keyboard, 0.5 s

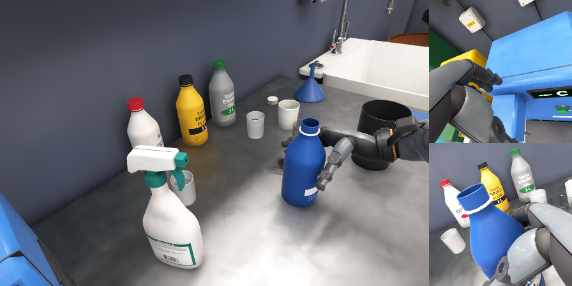R 152 382 418, -82 51 -24, -31 -5 95, 96, tips 17 -13 121, 29 110 122, 6 107 125, -18 107 121. L -205 155 -11, 0 100 0, 98 0 -22, 96, tips 17 13 122, 29 -106 123, 6 -107 125, -18 -107 121. Camera 492, -6 60 80, 100 9 0

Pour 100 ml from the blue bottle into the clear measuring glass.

R> a5 f13 k7 j17 index 0 -2 1
